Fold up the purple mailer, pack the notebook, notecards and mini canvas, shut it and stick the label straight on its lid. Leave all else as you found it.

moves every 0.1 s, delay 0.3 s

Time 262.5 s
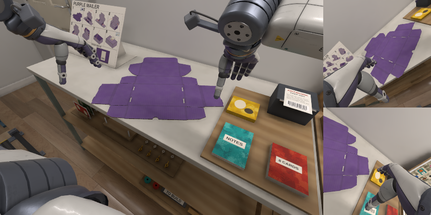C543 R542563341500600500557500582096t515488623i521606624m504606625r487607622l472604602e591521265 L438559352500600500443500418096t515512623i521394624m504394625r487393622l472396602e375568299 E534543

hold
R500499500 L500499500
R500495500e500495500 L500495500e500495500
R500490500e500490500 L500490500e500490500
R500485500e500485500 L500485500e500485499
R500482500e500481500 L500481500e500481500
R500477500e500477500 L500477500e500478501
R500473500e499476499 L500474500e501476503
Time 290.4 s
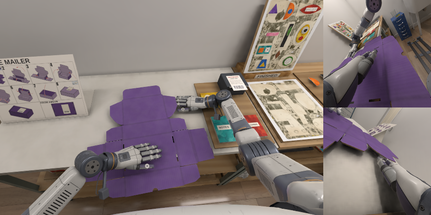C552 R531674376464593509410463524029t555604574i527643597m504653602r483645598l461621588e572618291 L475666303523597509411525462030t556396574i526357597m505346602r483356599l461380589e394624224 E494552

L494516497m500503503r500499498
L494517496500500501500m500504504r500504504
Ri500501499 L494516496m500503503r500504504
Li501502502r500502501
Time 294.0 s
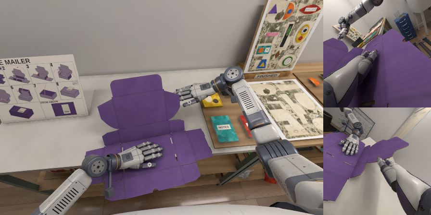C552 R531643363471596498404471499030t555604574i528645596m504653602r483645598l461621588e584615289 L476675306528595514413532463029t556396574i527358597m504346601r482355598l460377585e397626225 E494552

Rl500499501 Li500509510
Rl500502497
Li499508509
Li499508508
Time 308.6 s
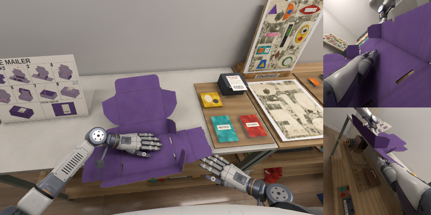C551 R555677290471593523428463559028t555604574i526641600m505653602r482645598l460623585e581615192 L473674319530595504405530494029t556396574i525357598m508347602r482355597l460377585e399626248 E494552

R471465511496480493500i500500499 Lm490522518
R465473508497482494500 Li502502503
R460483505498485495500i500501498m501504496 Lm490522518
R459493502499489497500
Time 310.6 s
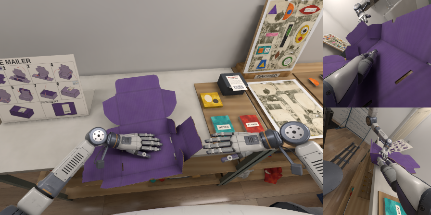C551 R565646306476597502403476507029t555604574i526643597m505653603r482645598l460623585e615609229 L473674319529596504405529494029t556396574i527357598m504347602r482355597l460377585e399626249 E494552

Li499502503m491523519
Li498501502
Li498498500r501501501
Li499500502
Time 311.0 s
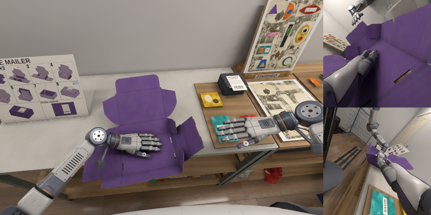C551 R573637313474596500404474500030t555604574i526643597m504654601r482645598l460623585e619605238 L473675319529596504405529494031t556396574i529355593m503346601r482354597l460377585e399626248 E494552

R501503503 Lm493523520
Lm493524520
R501502503 Li500500499r501502502
hold
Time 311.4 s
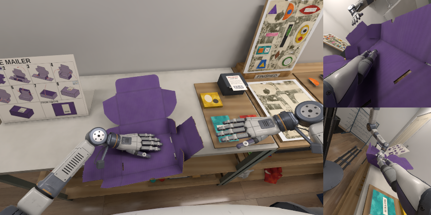C551 R573637313474597500403474500029t555604574i526643597m505653602r482645598l460623585e619605238 L473675319529596504404529494031t556396574i527355594m503346601r482354597l460377585e399626248 E494552

Li500501500
Li500502502m494524520
Rt507495503i500497504m500499501 Li500501502
Rt522473517i499487513m500490509r501484513l501495505 Lm494525520
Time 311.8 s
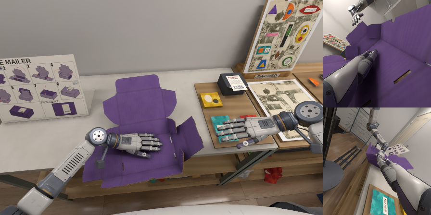C551 R573638313474597500403474500029t555604574i526643597m505653602r482645598l460623585e619605238 L473675319529596504404529494031t556396574i527355595m503346601r482355597l460377585e399626248 E494552

Rt518443535i498477520m501474518r503438522l504468519
Rt489418546i498469522m502465520r506403494l514429508 Li500501502m494525520
Rt443408534i499478514m502467514r507415460l517424476
Rt447437517i499484508m501478506r502456448l511448459 Li500501500r500502502
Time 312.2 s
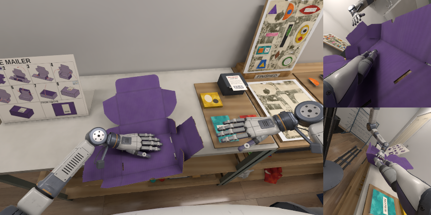C551 R573638313474597500403474500032t564598578i526639602m504651605r482642601l460622586e619605238 L473674319529596504404529494031t556396574i527356596m503346601r483355597l460377585e399626248 E494552

Rt460465501m500488502r500490470l507484466 Li499501501
Rt485487497m500495500r501499492l504499489 Lm495524520
R499500502t492501500i500496502m500495500r501500496l501501495 L498511501r500502502
R481493504499502495500t497512501i500488502m500488500 L500504502i500501501
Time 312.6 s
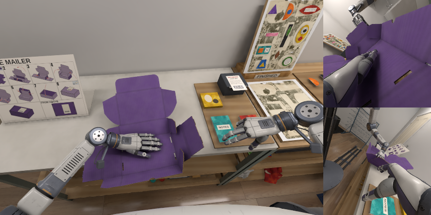C551 R573638313474597500403474500096t526496626i524608623m506609625r489540572l477538568e619605238 L473674319529596504405529494030t556396574i527356597m504347602r483356598l460377585e399626248 E494552

R458483506499504489500i500488501m500488500 L502494502i500501500r500502502
R444476507499506486500t500505500m500495500r500500499 L503486502i500499498r500499500
R440474507499507486500t500505500i500498500m500498500l501500499 L503482502i500497496m495521515r500498498
R441479504499509487500t499499500i500499500m500498500e489506545 L502485502m497515510
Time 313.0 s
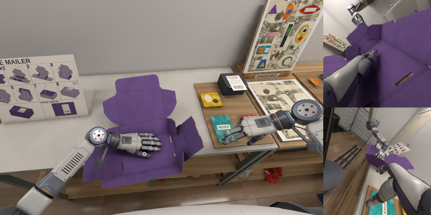C551 R568636314478598500402478502086t515497625i524598626m506599625r490540566l478539560e619605239 L473673319528596504404528494027t556396574i526359600m504350606r483357599l460377585e399625248 E494552

R440484501500511488500t500508501i500496501m500495500e477515547 L499489501m498508504
R440495497499514491500t501522499i499488500m500488499r500500497l500500498e468523540 L481495493499498502500
R440504493499518494500t502537496i499482500m500482498l500500497e460528532 L460498483500496501500m502493495
R440511487498523495500t500494499i500503499m500499500r500500501l500500501e454533520 L446501477500495500500m505483488
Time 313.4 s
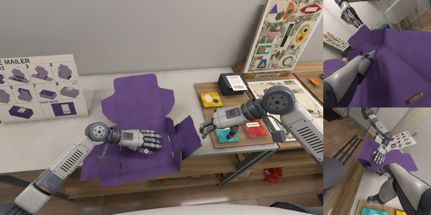C552 R548627315497600499401497511077t515502625i524593626m506595625r490540566l479539559e618604254 L474666319524597502403524493018t556396574i526359600m500368620r483356598l460377585e397624250 E494552

R442513481498527495500t499481500m500508501r500500502l500500502e448535512 L445501477500496500500m505483487
R446515476497532495500m500511501l500500502e442535504 L463510485
R450516472496536495500l500500501e435536497 L485521493m502491492
R454516470496540495500 L497523499m501493493
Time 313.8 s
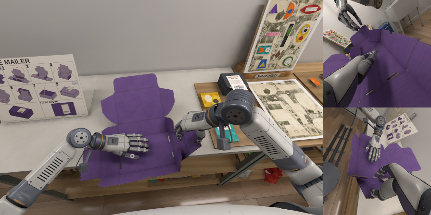C552 R520629312508600495408509539048t516520625i523584626m506583625r490540565l479539558e603615268 L458665312522597503403523487022t556396574i526359600m502359614r483356598l460377585e388620241 E494552

R459518469497542495500 L498518500
R469524472498540496500 L496514499500499500500i501498497
R482532477499536498500 L495515498i500499498r500500501
R494538487500525500500 L496513499m499501502r500501502
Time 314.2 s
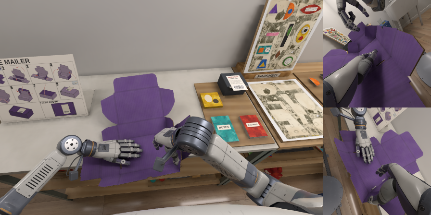C552 R500635299510598484441519579074t515503625i523592625m506591625r490540566l479539560e576630267 L451672309523597503404523486029t556396574i526358599m505347602r483356598l460377585e384617235 E494552

R499541496500512500500 Lm499504506
R499531506 Li501503503r500502503
R497518514498501500500 Li501503503m499506508
R496507519498500500500 Li501504503m499507509r499503504
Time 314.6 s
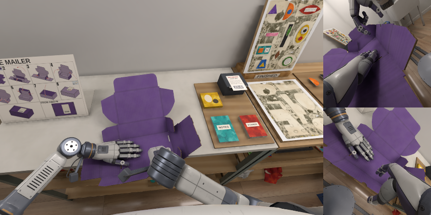C551 R492646292504598479479521596074t515502625i523592625m506592625r490540566l479539560e563636255 L450675310525597505404526486033t556396574i526354593m505342596r482352594l460377585e385618235 E494552

R495503521497500499500 Li501504504m499508509r499504504
R495502522493500498500e488498521 Li501505504m499509510r499504505
R496501523488500498500t500503500e486495529 Li501504503
R497502518487500497500t501508501e489495528 Li501503502r500505506
